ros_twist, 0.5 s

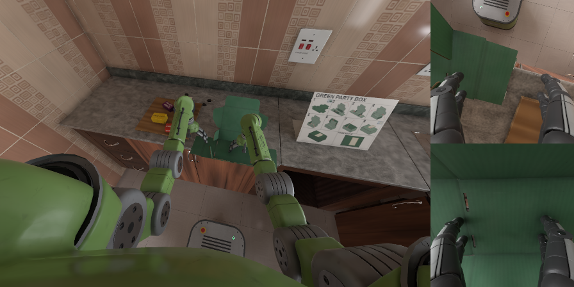R 572 -51 896, 0 0 -100, 0 100 0, 126, tips 19 -74 147, 18 74 147, -18 74 147, -18 -73 146. L 565 245 928, -9 -11 -99, -23 97 -8, 126, tips 18 74 146, 18 -74 146, -18 -74 146, -18 74 147. Base. Head 12 56. Camera 101 15 1640, 54 12 -83, 21 -98 0

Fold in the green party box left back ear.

right_twist: {linear: {x: 0.000, y: 0.000, z: 0.000}, angular: {x: 0.00, y: 0.00, z: 0.00}}
right_gripper: {position: 0.117}
right_thumb: {thumb_x: 0.000, thumb_y: 0.000, thumb_z: 0.000}
right_index: {index_x: 0.000, index_y: 0.000, index_z: 0.000}
right_middle: {middle_x: 0.000, middle_y: -0.002, middle_z: -0.002}
right_ring: {ring_x: 0.000, ring_y: 0.000, ring_z: 0.000}
left_twist: {linear: {x: 0.009, y: -0.046, z: 0.010}, angular: {x: -0.40, y: 0.48, z: 1.06}}
left_gripper: {position: 0.126}
left_thumb: {thumb_x: 0.000, thumb_y: 0.000, thumb_z: 0.000}
left_index: {index_x: 0.000, index_y: 0.000, index_z: 0.000}
left_middle: {middle_x: 0.000, middle_y: 0.000, middle_z: 0.000}
left_ring: {ring_x: 0.000, ring_y: 0.000, ring_z: 0.000}
cmd_vel: {linear: {x: 0.000, y: 0.000}, angular: {z: 0.000}}
head: {pan: 0.00, tilt: 0.00}
